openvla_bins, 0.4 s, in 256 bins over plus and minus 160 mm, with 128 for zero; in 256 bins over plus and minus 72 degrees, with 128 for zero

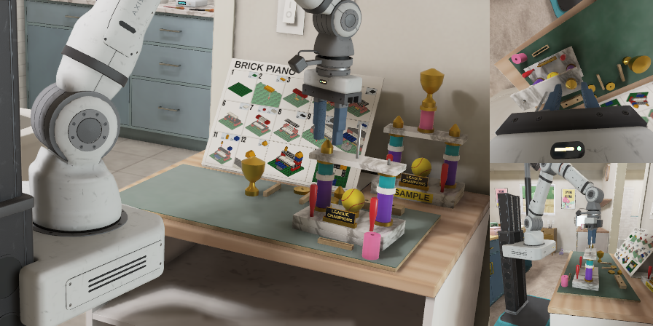R 159 -52 1556, -4 96 29, -64 -24 73, 38. Base. Camera 568, 5 -96 -28

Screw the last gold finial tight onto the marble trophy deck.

137 115 152 128 124 127 88 128 128 128
